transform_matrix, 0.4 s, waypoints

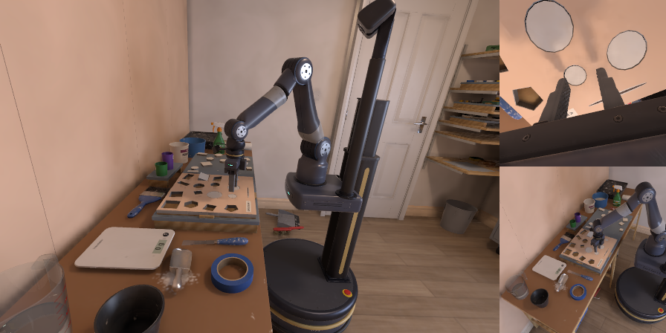R 436 234 105, 0 0 -100, -19 -98 0, 38. Base. Camera 414 1051 484, -4 -94 -34, -100 2 7
matrix: 0.982 -0.189 0.004 0.436 -0.189 -0.982 0.000 0.234 0.004 -0.001 -1.000 0.105; gripper: 0.038
base: 0.000 0.000 0.000

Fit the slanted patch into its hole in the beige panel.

matrix: 0.982 -0.189 0.002 0.442 -0.189 -0.982 -0.002 0.093 0.003 0.001 -1.000 0.112; gripper: 0.043
